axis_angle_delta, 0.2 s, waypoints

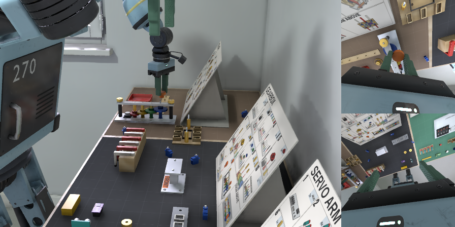R 430 -43 479, 0 0 -100, 0 -100 0, 110. L 262 569 137, 0 0 -100, -37 -93 0, 30. Base. Camera 650 -871 600, -22 91 -35, 97 24 0

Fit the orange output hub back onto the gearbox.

right position: 0.0 0.0 0.0
left position: -1.3 2.7 0.5; rotation: 0.00 0.00 1.00 7.7; gripper: 2.0
base: 0.0 0.0 0.0
